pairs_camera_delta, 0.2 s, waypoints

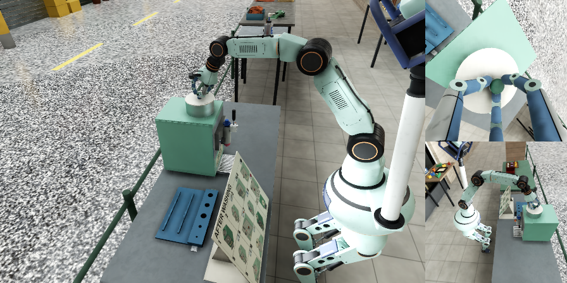R -59 -214 1242, -37 61 70, -4 -77 64, 20, tips 0 -16 145, 17 9 146, -15 9 145. Base. Camera 1714, -4 -80 -59

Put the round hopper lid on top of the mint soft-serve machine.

position x=+0 y=-1 z=-1 grip=-13 thumb thumb_x=+0 thumb_y=+0 thumb_z=+0 index index_x=-1 index_y=+0 index_z=-1 middle middle_x=+1 middle_y=+0 middle_z=+0
